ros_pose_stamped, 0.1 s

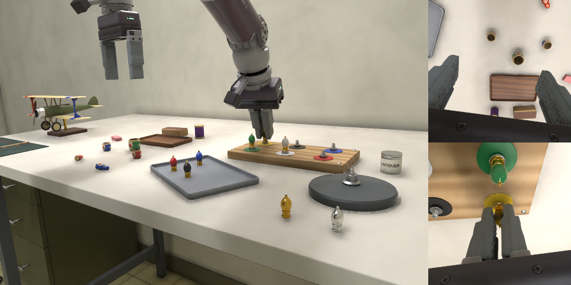R 697 16 47, 39 12 -91, -31 95 0, 11. L 485 234 188, 0 0 -100, 0 100 0, 94. Camera 103 -427 188, 68 70 -21, 71 -71 -4
right_pose: {position: {x: 0.6966, y: 0.0159, z: 0.0475}, orientation: {x: -0.152, y: 0.966, z: 0.032, w: 0.207}}
right_gripper: {position: 0.0113}
left_pose: {position: {x: 0.4849, y: 0.2343, z: 0.1884}, orientation: {x: 0.000, y: -1.000, z: 0.000, w: 0.001}}
left_gripper: {position: 0.0940}

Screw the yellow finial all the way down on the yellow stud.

right_pose: {position: {x: 0.6970, y: 0.0155, z: 0.0472}, orientation: {x: -0.101, y: 0.972, z: 0.043, w: 0.207}}
right_gripper: {position: 0.0003}
left_pose: {position: {x: 0.4848, y: 0.2344, z: 0.1884}, orientation: {x: 0.000, y: -1.000, z: 0.000, w: 0.001}}
